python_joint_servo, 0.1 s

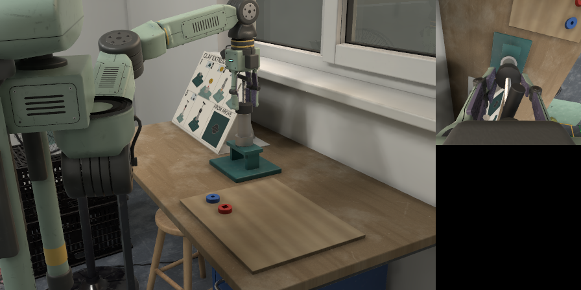R joints -88 112 88 65 71 100 -98, 594 489 203, 1 1 -100, -88 -48 -1, 48. Torso joints 619. Base. Camera 296 -807 540, 16 93 -33, 98 -18 -3
arm.servo_j([-1.531, 1.950, 1.540, 1.135, 1.241, 1.742, -1.707])
arm.gripper.move(0.048)
torso.move(0.619)
base.move(0.000, 0.000, 0.000)

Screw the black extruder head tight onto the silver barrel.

arm.servo_j([-1.520, 1.946, 1.548, 1.124, 1.241, 1.750, -1.703])
arm.gripper.move(0.039)
